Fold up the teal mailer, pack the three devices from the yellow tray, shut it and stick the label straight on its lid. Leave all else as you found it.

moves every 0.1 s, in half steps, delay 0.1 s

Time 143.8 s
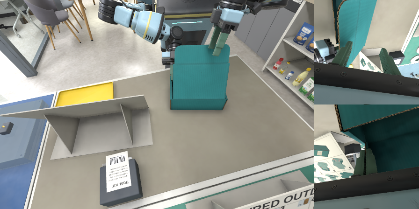C552 R508623374494551414600498491002e442565431 L542581366479595478495477403062e609559422

hold
hold
L503504505
L504510514
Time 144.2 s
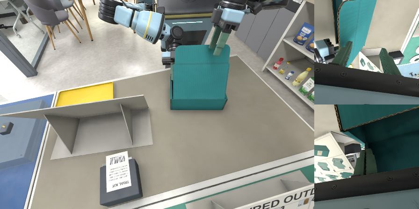C552 R508623374493551414600498491002e442565430 L542581367478595478496476403062e610560422

L503520522504500501500
L501528528508500501500
L500536525511500499500
L499540521513502498500
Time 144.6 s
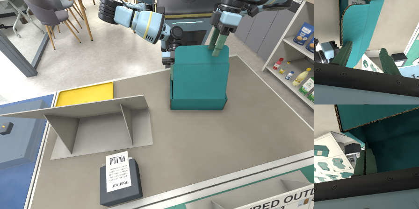C552 R508623374493550414600498491002e442565430 L543585372478596481496480402062e614561422

L499544515513502498500e506512496
L499546508513500500500e504516493
L500548506513498500500
L501550504513500498500
